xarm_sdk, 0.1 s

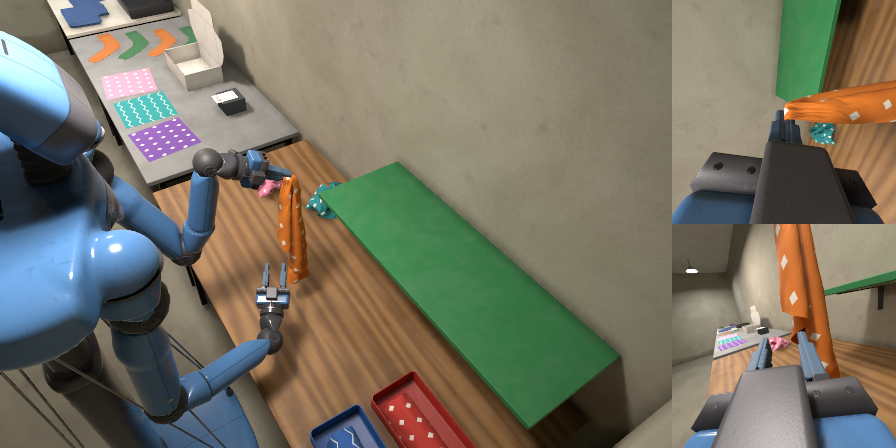R 452 32 221, 51 82 25, 85 -52 -1, 39. L 544 113 492, 89 -15 -44, -43 7 -90, 2. Base. Camera 118 -825 1348, 38 59 -72, 85 -52 2
right.set_servo_cartesian([451.9, 32.5, 220.9, -1.2, -75.2, -120.3])
right.set_gripper_position(353)
left.set_servo_cartesian([544.2, 113.4, 492.5, -115.8, -0.1, -99.4])
left.set_gripper_position(17)
base.move(0.0, 0.0, 0.0)

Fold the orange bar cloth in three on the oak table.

right.set_servo_cartesian([462.5, 52.6, 223.8, 0.1, -71.0, -120.8])
left.set_servo_cartesian([549.3, 126.4, 492.3, -115.6, -0.1, -93.8])
left.set_gripper_position(0)
base.move(-0.1, 0.2, 0.0)
